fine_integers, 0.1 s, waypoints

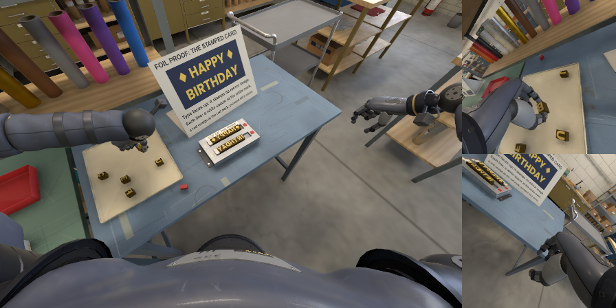R 539 -440 133, 4 3 -100, 77 64 5, 21, tips 15 22 125, 15 72 126, 7 43 74, -10 40 66, -21 39 59. L 454 334 88, 2 5 -100, -38 -92 -6, 9, tips 15 -29 124, 15 -64 125, 7 -44 68, -10 -40 60, -21 -40 54. Base. Camera 118 3 601, 52 2 -85, 3 -100 0
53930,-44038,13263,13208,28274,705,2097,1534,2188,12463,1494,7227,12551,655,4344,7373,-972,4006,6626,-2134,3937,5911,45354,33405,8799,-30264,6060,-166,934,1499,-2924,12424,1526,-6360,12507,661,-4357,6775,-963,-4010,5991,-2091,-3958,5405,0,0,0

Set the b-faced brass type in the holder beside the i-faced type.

53986,-44075,13207,13132,28284,673,2112,1527,2206,12461,1483,7199,12550,652,4353,7393,-985,4018,6543,-2133,3970,5909,48272,23008,9447,-29759,8254,-222,0,1698,-4790,11852,1806,-4637,11930,665,-4360,6327,-962,-4120,5711,-2070,-3971,5259,-2,0,0
